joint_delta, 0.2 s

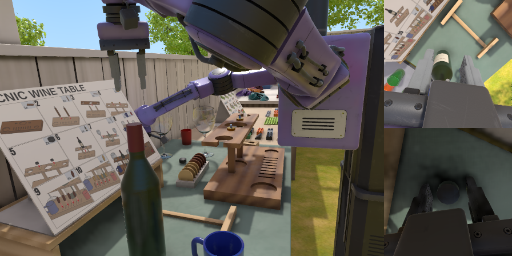R joints 86 1 65 45 -57 -70 32, 640 -11 774, 15 9 -98, 52 -86 0, 52. L joints 138 72 71 111 -20 -122 23, 431 298 1125, 11 -18 -98, -87 -50 0, 42. Torso joints 708. Base. Camera 113 773 1153, 35 -91 -24, -94 -34 -5

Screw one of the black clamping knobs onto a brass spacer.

R500499500499500500500460 B500500500
